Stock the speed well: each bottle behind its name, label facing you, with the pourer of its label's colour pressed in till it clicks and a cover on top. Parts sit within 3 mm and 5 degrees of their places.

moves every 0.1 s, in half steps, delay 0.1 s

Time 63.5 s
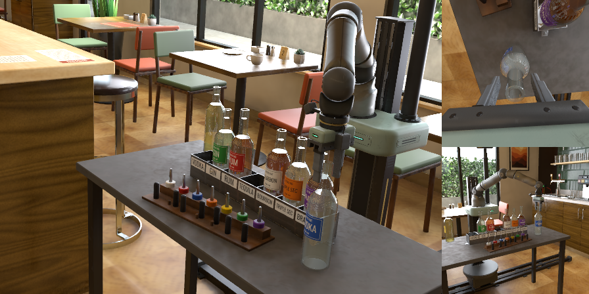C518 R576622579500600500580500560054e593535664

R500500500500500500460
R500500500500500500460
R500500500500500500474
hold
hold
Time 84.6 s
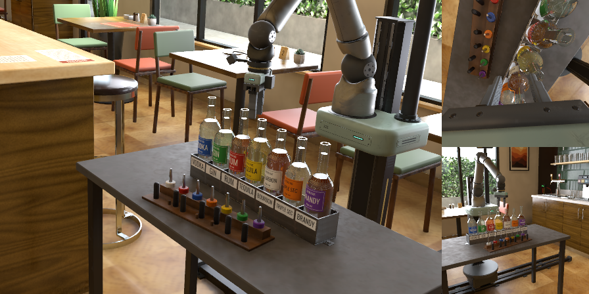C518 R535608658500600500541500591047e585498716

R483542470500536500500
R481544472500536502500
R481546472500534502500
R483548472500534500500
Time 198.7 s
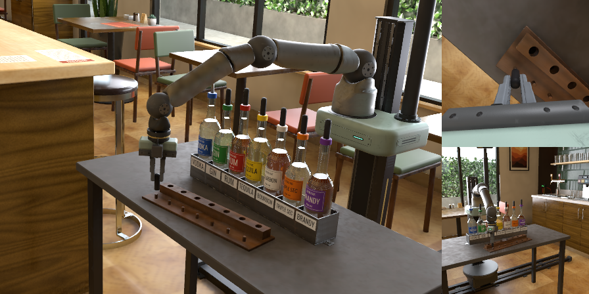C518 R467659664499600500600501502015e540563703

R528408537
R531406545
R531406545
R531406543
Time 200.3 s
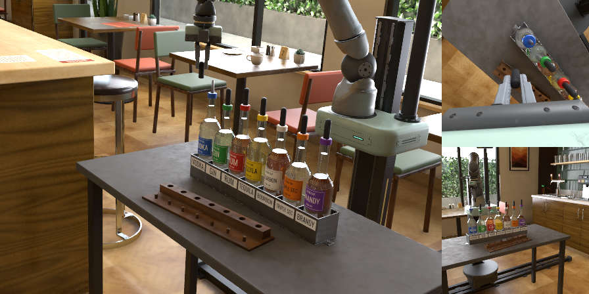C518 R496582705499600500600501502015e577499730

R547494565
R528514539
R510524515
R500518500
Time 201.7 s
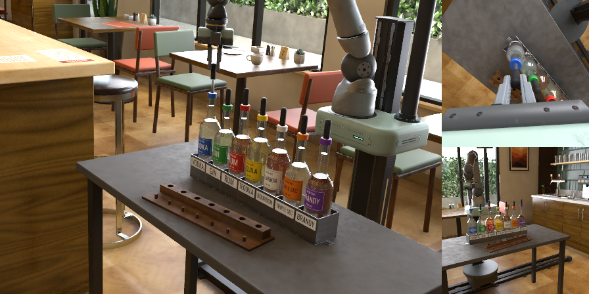C518 R504588717500600500600500502015e585495735

R500542500
R500532500
R500520500
R500508500
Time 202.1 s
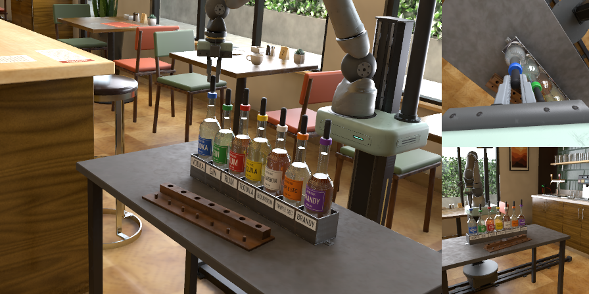C518 R504597717500600500600500502015e582496734

hold
R500502500
hold
R500502500500500500520
R500500500
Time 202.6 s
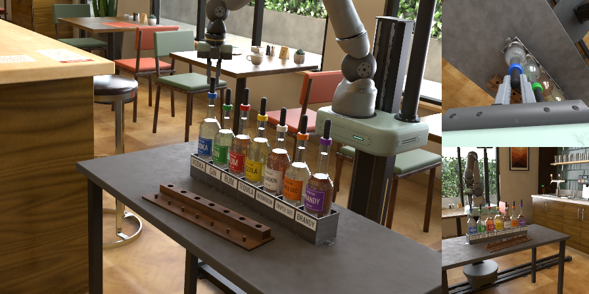C518 R504598717500600500600500502015e581496734

R500498500500500500507
hold
R500496500
R500484500
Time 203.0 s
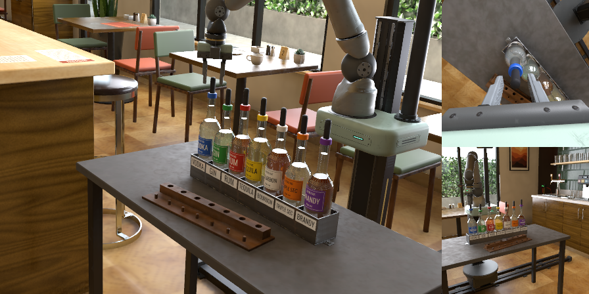C518 R504598717500600500600500502042e582496734

R500468502
R500444514
R499424530500500500538
R499426550
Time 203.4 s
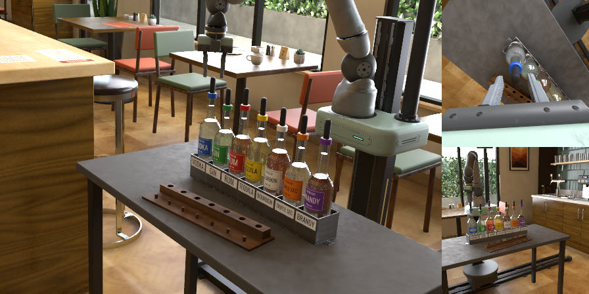C518 R504591718500600500600500502042e585495735

R499438564
R498458555
R500476534
R500488514
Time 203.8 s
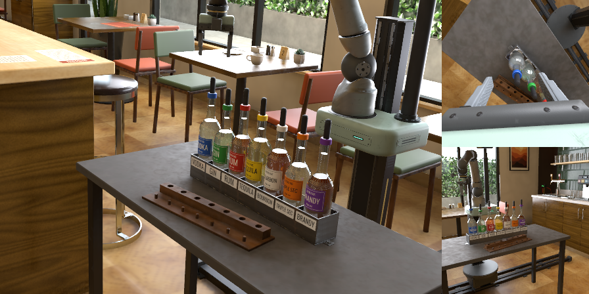C518 R503577730499600500600501502080e590492739

R498496504
hold
hold
hold
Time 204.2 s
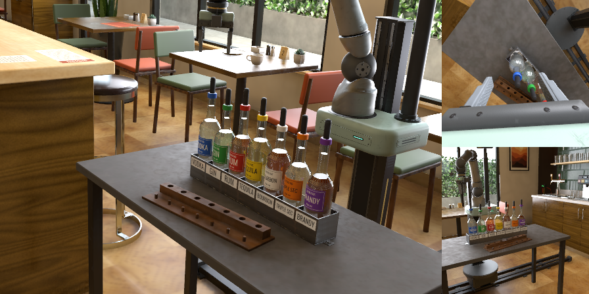C518 R503575732500600500600500502080e590492739

hold
hold
hold
hold
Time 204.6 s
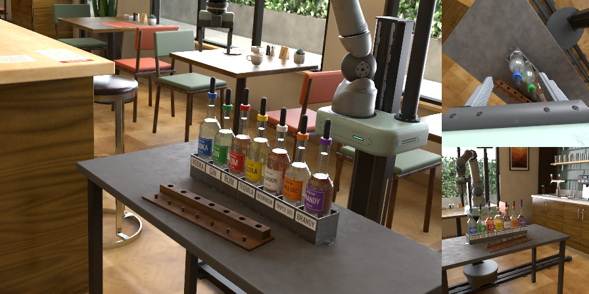C518 R503575732500600500600500502080e590492739

hold
hold
hold
hold
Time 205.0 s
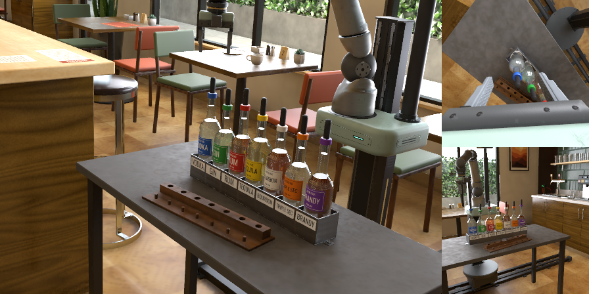C518 R503575732500600500600500502080e590492739

done
